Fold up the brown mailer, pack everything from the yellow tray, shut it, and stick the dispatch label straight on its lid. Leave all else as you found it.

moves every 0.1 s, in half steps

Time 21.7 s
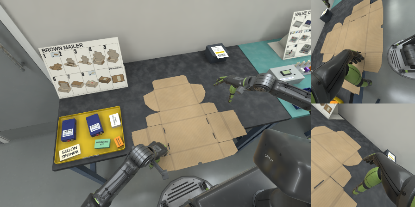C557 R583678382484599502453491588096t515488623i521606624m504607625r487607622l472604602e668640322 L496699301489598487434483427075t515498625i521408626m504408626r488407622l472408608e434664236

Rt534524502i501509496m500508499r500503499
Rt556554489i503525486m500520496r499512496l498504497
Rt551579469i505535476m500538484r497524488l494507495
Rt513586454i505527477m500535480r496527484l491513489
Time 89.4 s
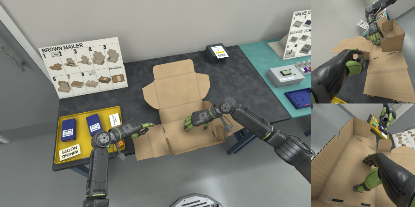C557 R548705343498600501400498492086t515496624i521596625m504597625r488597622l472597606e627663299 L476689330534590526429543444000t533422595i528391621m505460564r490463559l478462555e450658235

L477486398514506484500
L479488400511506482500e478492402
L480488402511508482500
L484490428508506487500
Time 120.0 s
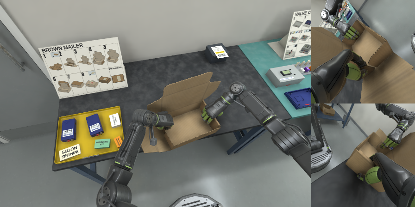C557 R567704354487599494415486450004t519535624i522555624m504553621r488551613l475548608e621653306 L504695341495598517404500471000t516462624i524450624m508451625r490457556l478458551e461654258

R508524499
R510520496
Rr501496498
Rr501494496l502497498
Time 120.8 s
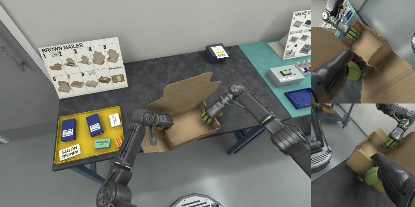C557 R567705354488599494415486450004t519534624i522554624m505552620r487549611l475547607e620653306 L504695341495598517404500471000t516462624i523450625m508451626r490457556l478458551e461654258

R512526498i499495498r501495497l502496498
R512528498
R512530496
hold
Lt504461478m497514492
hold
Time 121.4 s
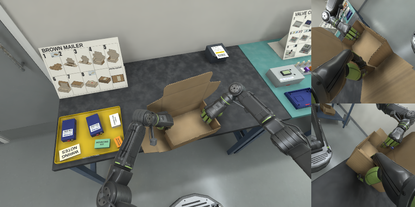C557 R567705354488599494415487449004t519534624i521554624m505552620r487549611l475547607e620653306 L504695341495598517404500471000t516462624i523450625m507451626r490457556l478458551e461654258

hold
Ri500496499m500497499
R512532496t499506499l501498499
R512534496r501497498
hold
R512536496i499496498
hold
R502500502500500500500t499503499i500497499l501498499
Ri500497499
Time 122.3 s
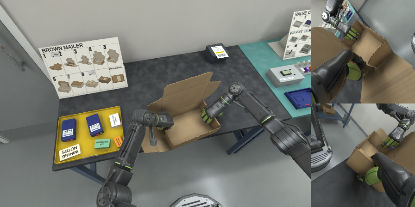C557 R567705354489599495415487449005t520533624i521554624m504552621r487550611l475547607e620653306 L504695341495598517404500472000t516462624i523450625m507450626r490457556l478458551e461654258

Rt499505499m500498499r500498499
Ri500499499
Rl500499500
R503506493
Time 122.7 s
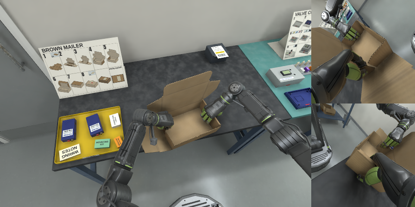C557 R567705355488599494415487449006t519532624i522554624m504551620r487549611l475547607e620653306 L504695341495598517404500472000t516462624i523450625m507451626r490457556l478458551e460654258

R502518489
R502526488i500498500l501498499
R502528488t500504499i499497499m500498498r501498499
hold
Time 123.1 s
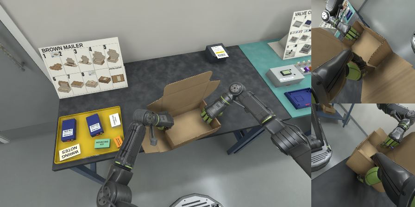C557 R567705355488599496415487449006t519532624i521553624m504551620r487549611l475547607e620653306 L504695341495598517404500471000t516462624i523450625m507451626r490457556l478458551e461654258

R500498500500500500500i500498499
Ri500498499m500498499
Rt499504499
Rt499505499
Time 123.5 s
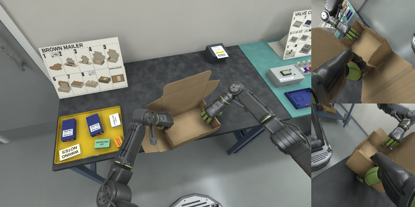C557 R567705355488599495415488449006t520531624i521553623m504551620r487549611l475546607e620653306 L504695341495598517404500471000t516462624i523450625m507451626r490457556l478458551e461654258

hold
R503506493
R502520489496502503500
R502526489t499504499m500498499
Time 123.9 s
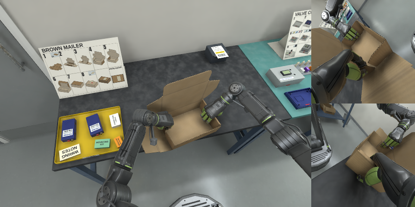C557 R567705355487599495415487449006t519531624i521553623m504551620r487549611l475546607e620653306 L504695341495598517404500472000t516462624i523450625m507450626r490457556l478458551e460654258

Rt500503500i500498499
R500498500500500500500
hold
Rm500497499
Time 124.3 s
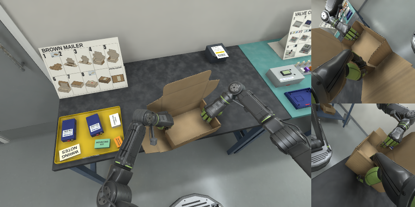C557 R567705355488599495415487449006t520530625i521552623m504550619r487548611l475546607e620653306 L504695341495598517404500471000t516462624i523450625m507451626r490457556l478458551e461654258

Rt499504499l501498499
hold
R503504493
R502516489t499505499
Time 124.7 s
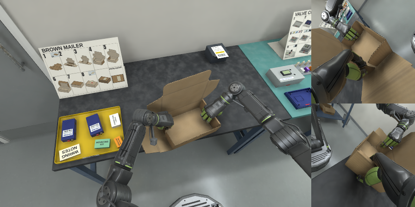C557 R567705355487599495415487449006t519530624i521552623m504549620r487548611l475546607e620653306 L504695341495598517404500472000t516462624i523450625m507450626r490457556l478458551e460654258

R504526487498500500500i500498499
R504528487t500503500
R500498498500500500500
R500498500
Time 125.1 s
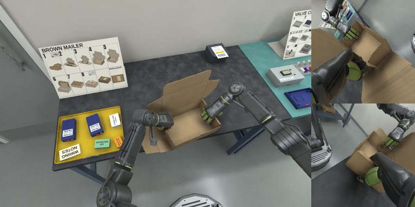C557 R567705355488599496415488449006t518529625i521552622m504549620r488548611l475546607e620653306 L504695341495598517404500472000t516462624i523450625m507450626r490457556l478458551e461654258

hold
Rt499504499i500498499 Lt504462478i493523486m498515491
hold
R501506494t498504499
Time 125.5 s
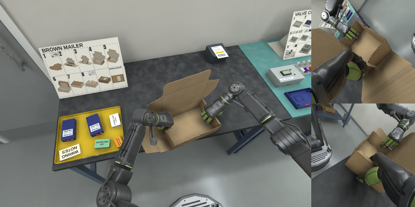C557 R567705355488599496415487449006t519529625i521551622m504549619r488548611l475545607e620653306 L504695341495598517404500472000t516462624i524450625m506451626r490457556l478458551e460654258

R503518491498500502500
R502526489t498503499
R502526489t500502500i499498499m500497499l501498499
R502526489
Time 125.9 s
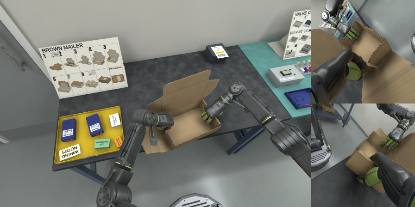C557 R567705355487599496415487449006t518529624i521551622m503549619r488548611l475545607e620653306 L504695340495598517404500471000t516462624i524450624m506450626r490457556l478458551e461654258

Ri500498499
Ri500498499
R503528491496500501500
Rt500501500
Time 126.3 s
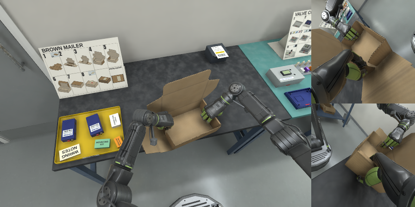C557 R567705355488599496415487449006t519529624i521551622m503548620r488548611l475545606e620653306 L504695341495598517404500471000t516462624i524450624m506450626r490457556l478458551e461654258

R502530489i500498499
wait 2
R504532489
hold
Ri500498499
Rm501498499
hold
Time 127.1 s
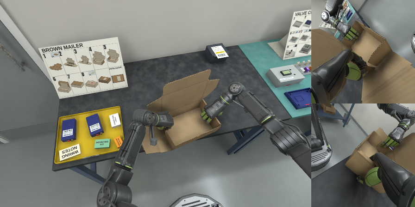C557 R567705355488599496415488449006t519528624i521550621m504548619r488547610l475544606e619653306 L504695341495598517404500471000t516462624i524450624m506450626r490457556l478458551e461654258

hold
R503510495498500500500t500501500i500499499
R503518491496502503500t500501500i500499500m499500500l501500500
R505516491t500498500i500502500m499502500r500502500l499502500
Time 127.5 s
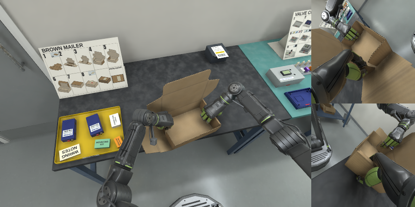C557 R567705355488599496415487450007t519528624i521551622m503548619r488547610l475545606e619653306 L504695341495598517404500471000t516462624i524450624m506450626r490457556l478458551e461654258

R506510489496500503500t499496500i500504500m499504500r499504501l499503500
R508504489492498499500t500495500i500505500m500505500r499505501l499503500
R510498486487498496500r499502501l500503500
R512494486485498494500t502494501i500505501m500507502r500503502l499506501
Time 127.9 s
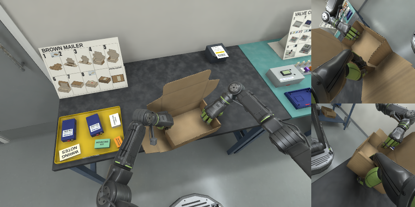C557 R568705353490599489415486449015t517525623i521556622m503554620r487552612l474549606e619653306 L504695341495598517404500471000t516462624i524450624m506450626r490457556l478458551e460654258

R514488488485498494500t502495501r500502502l499506501
R513484490487500494500t501496501
R511484490489500494500t499502501i500503502m500504502r500504503l498510501
R507488491491498495500t498504501i500503502m500504502r500505504l499511501
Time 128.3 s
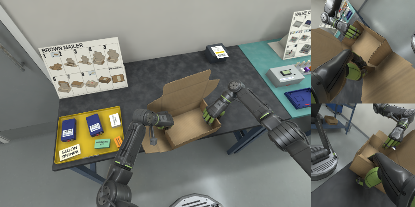C557 R570703351494598480415485450023t518522624i521561624m503560622r487556615l472559608e616650308 L504695341495598517404500472000t515462624i524450624m506450626r490457556l478458551e460654258

Rt498504500i500502501l499509501
R501496496500500500500t499503500i500503501m500504502r500506503l501507501
Rt499502500i500504501m501504502r500507503l501505501
Rt499501500i500504501m501504502r501507503l501504500
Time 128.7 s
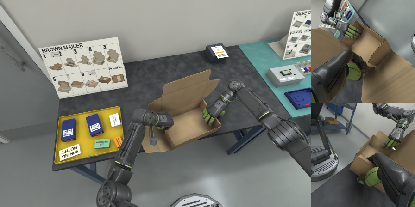C557 R570703351494598479415485450024t516526625i521565625m503565625r487564619l473568609e616649308 L504695341495598517404500472000t515462624i524450624m506450626r490457556l478458551e460654258

Rl500502500
Rt499500500i500502500r500503501
R503498495m500501500
R505498493r500501501
hold
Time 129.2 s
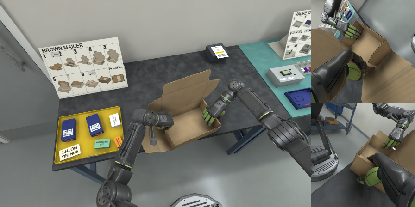C557 R571703351495598479415485450026t515526625i521567625m504567625r487568621l472569609e616649308 L504695341495598517404500472000t515462624i524450624m506450626r490457556l478458551e460654258

R501496496
hold
hold
Rt502519498i500491500m500489499r500489500l500487499
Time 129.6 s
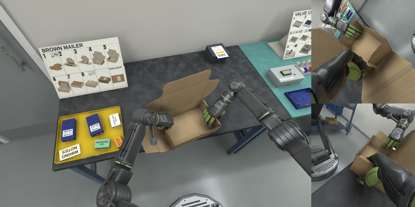C557 R571703351494598479415484450026t515526625i521567625m504567625r487568622l472569609e616649308 L504695341495598517404500471000t515462624i524450624m506450626r490457556l478458551e460654258

Rt503525495i500487497m501485495r500485495l502485497
Ri499486496m501485494r501484494l503485496
Rt502519493i499484494m501486493r501488494l504490496
Rt503528488i499484494m501485491r502487494
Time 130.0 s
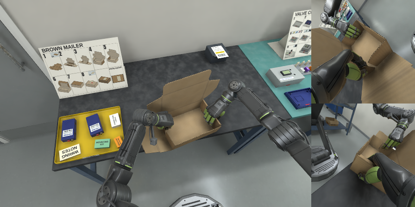C557 R571703351495598479415485450004t517538624i522558624m505556623r488553618l475552606e616649308 L504695341495598517404500471000t515462624i524450624m506450626r490457556l478458551e460654258

Rt503534484i499483493r502486493l504492497
Rt503536482i498484492r502486491l504491496
Rt502537481r502486490l504490495 Lt505462479m498516490
Ri497485493r502486490l504491494
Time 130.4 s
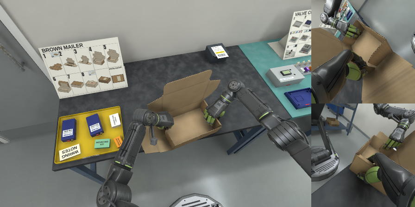C557 R570703351495598479415485449003t519537625i522556623m509554622r489550617l477548605e616649308 L504695341495598517404500472000t515462624i524450624m506450626r490457556l478458551e461654258

hold
hold
hold
R504500501t500524491i499491497m498493496r500497499l499502500
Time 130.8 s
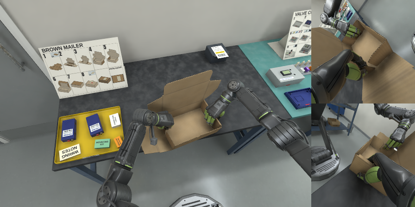C557 R571703350496598479416485448003t520537625i520556623m508553622r490550616l478548604e615649308 L505695341495598517404500472000t515462624i524450624m507450626r490457556l478458551e461654258

R502506502l499503501
R502512500
R502516498t500523491i500490495r499495497l499500500
R502518498t500522491l500497499
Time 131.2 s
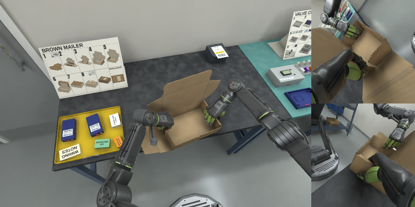C557 R571703351495598479415485449003t520538625i520557624m508555622r490552617l476551605e615648308 L504695341495598517404500472000t515462624i524450624m507450626r490457556l478458551e461654258

R502520498t499513495i500494497m499493496l501495498
R502520498
Rl500498499
Rr500496498l500498499
Rr500497499l500497499 Lm497517489
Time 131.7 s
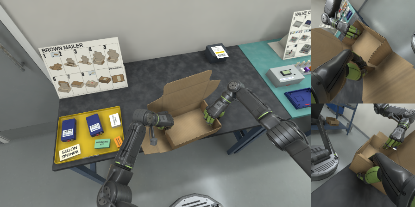C557 R570704351494598480415484449004t521536625i521556623m508554621r489551617l477549604e614648308 L504695341495598517404500472000t515462624i524450624m507450626r490457556l478458551e461654258

Rt498512496i500496498m499494497
R506518497498502500500l500497500
R506520497497504505500
R506522497495504507500i499496499r500498499l500497499
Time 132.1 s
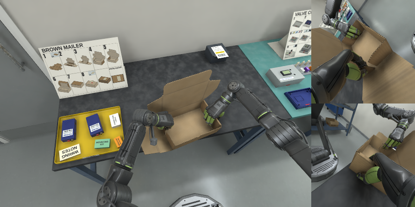C557 R570705351492597479416482450004t522536625i521556623m508554621r489551617l477549605e613648308 L504695341495598517404500472000t515462624i524450624m507450626r490457556l478458551e461654258

R508522497493504507500t497512496i499497499
R507518495493504505500t497510497
R507518491m499494497r500497499
R509520492496504501500
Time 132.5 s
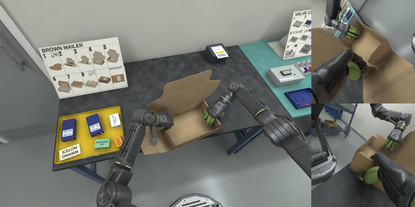C557 R570705351488597477416478450004t522535625i521555623m508553621r489550617l477549605e607642310 L504695341495598517404500472000t515462624i524450624m507450626r490457556l478458551e461654258

R509518492
hold
hold
R509520492496508501500
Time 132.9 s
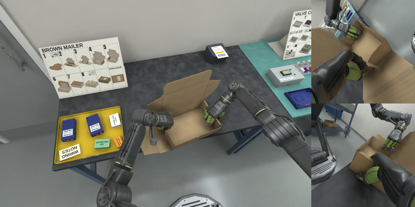C557 R570705351488597477416478450004t522535625i521555623m508553621r489550617l477549605e607642310 L504695341495598517404500472000t515462624i524450624m507450626r490457556l478458551e461654258

R509522494496510501500
hold
R509522492
R509522492494508499500
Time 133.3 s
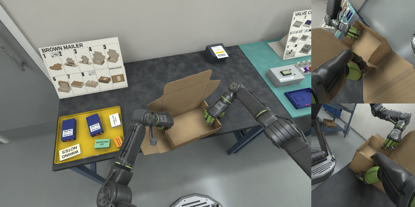C557 R570705351488597478416478451004t523535625i521555623m508553621r489550617l477549605e609644309 L504695341495598517404500472000t515462624i524450624m507450626r490457556l478458551e461654258

Rt498506498
Rm499494497
hold
R511518492t498504500i500499500m499497499r500499499l500499499
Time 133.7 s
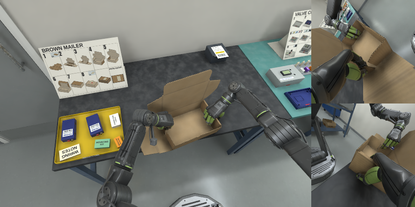C557 R570706351488597478415478451005t523534624i521554622m508553620r489550617l477549605e610645309 L504695341495598517404500472000t515462624i524450624m507450626r490457556l478458551e461654258

R511512490t499500500i500501500m500501500r500501500l500501500 Lt506462479
R512506488494508501500t500498500i500503500m501502500r500502500l499502500
R512500486494510501500t500496500i500504500m501504500r500504500l499503500
R512496486494514499500i500504500
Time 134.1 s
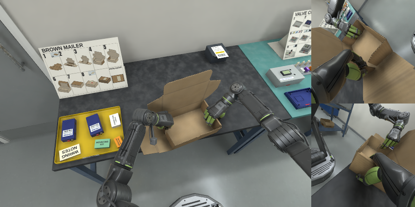C557 R570705350487597477413478455011t523531625i521558623m509557621r489553617l476553605e617651307 L504695341495599517404500472000t516462624i524451624m507450626r490457556l478458551e461654258

R512494488491514495500t500497500m500501500r500504501l500503501
R510494488491514493500t499497500i499500501r500504501l500505501
R509494490491514493500l500504501
R509494490491516493500
